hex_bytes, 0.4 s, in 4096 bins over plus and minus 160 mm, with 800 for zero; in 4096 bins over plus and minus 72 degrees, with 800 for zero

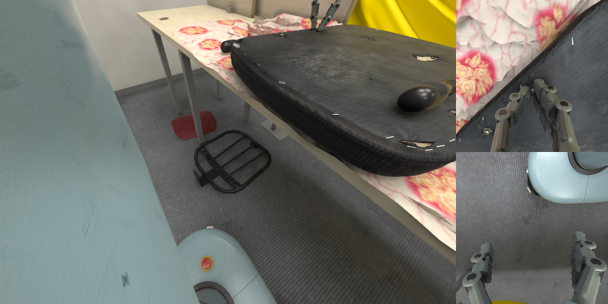R 247 355 -202, 0 100 0, -55 0 83, 104. L 273 122 590, 1 100 1, 91 0 -41, 6. Camera 944, 0 78 62, 100 0 0

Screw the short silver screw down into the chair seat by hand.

8018008008008008000008028047DB80080480CEB3
